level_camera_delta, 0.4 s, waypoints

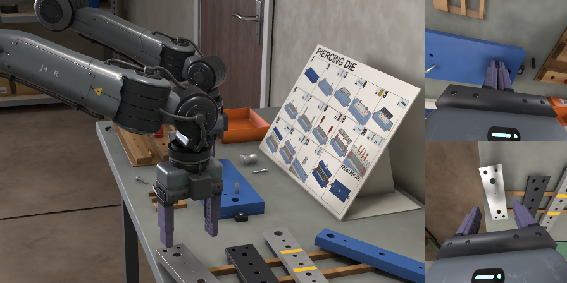R -31 510 928, -1 100 0, 88 1 47, 70. L -6 560 1339, 1 100 0, -29 0 96, 6. Base. Camera 605, 0 35 94, 100 -1 0

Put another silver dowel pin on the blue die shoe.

R500500500 L500500500500500500515 B500500500
